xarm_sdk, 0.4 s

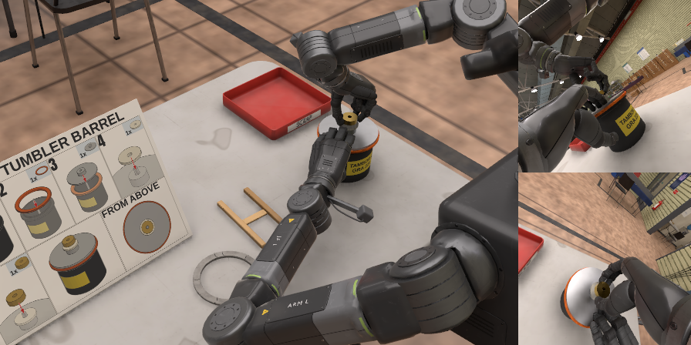R 545 -138 142, 0 0 -100, -23 -97 0, 28, tips 15 25 124, 24 68 125, 6 69 125, -10 43 56, -22 42 51. L 502 -82 84, 40 -69 -60, -29 53 -80, 61, tips 15 -9 125, 21 -85 125, 5 -85 125, -12 -85 122, -27 -87 109. Base. Camera -256 828 1062, 56 -50 -66, -66 -75 1
right.set_servo_cartesian([544.5, -137.6, 141.7, 179.8, -0.2, -13.5])
right.set_gripper_position(247)
right.move_thumb(14.9, 25.4, 124.4)
right.move_index(23.7, 67.9, 125.0)
right.move_middle(6.0, 68.6, 124.6)
right.move_ring(-10.4, 42.8, 56.0)
right.move_little(-21.8, 41.7, 50.9)
left.set_servo_cartesian([501.6, -82.2, 84.5, -127.0, 0.9, -150.4])
left.set_gripper_position(538)
left.move_thumb(15.0, -9.1, 124.6)
left.move_index(21.5, -84.5, 125.3)
left.move_middle(4.5, -85.2, 125.4)
left.move_ring(-12.5, -85.2, 121.6)
left.move_little(-27.2, -87.2, 109.3)
base.move(0.0, 0.0, 0.0)

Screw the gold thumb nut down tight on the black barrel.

right.set_servo_cartesian([544.4, -138.7, 140.9, 180.3, 0.2, 38.1])
right.set_gripper_position(305)
right.move_thumb(14.7, 21.1, 124.7)
right.move_index(23.8, 70.9, 125.5)
right.move_middle(7.1, 71.9, 124.7)
right.move_ring(-10.6, 43.1, 55.7)
right.move_little(-21.1, 41.0, 51.2)
left.set_servo_cartesian([502.0, -82.8, 63.3, -130.1, 0.1, -150.1])
left.set_gripper_position(402)
left.move_thumb(15.1, -9.2, 124.6)
left.move_index(21.0, -72.8, 125.1)
left.move_middle(5.4, -57.2, 118.5)
left.move_ring(-12.4, -84.7, 121.3)
left.move_little(-27.1, -87.4, 109.4)
base.move(0.0, -0.1, 0.0)
